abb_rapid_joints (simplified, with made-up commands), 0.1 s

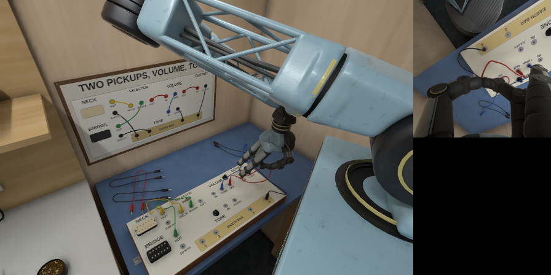R joints -5 74 -59 141 -76 -60 10, 303 -292 155, 1 1 -100, 82 57 1, 0, tips 0 -11 158, 30 108 170, 0 7 160, -30 108 171. Torso joints 776. Base. Camera 182 341 724, 44 -68 -59, -84 -55 2
MoveAbsJ [-5.4,74.4,-59.5,140.9,-76.0,-59.5,10.0], v10, fine, tool0;
g_MoveTo 0.0;
Set_thumb [0.0,-10.9,158.0];
Set_index [30.3,108.4,170.0];
Set_middle [0.0,6.6,160.0];
Set_ring [-30.3,107.7,170.5];
Set_torso [776.5];
Set_base [0.0,0.0,0.0];

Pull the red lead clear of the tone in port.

MoveAbsJ [-0.6,78.7,-59.3,137.7,-74.4,-61.4,1.7], v300, fine, tool0;
g_MoveTo 0.1;
Set_thumb [0.0,6.7,145.9];
Set_index [30.3,108.8,169.8];
Set_middle [0.0,-21.0,139.0];
Set_ring [-30.3,107.5,170.8];
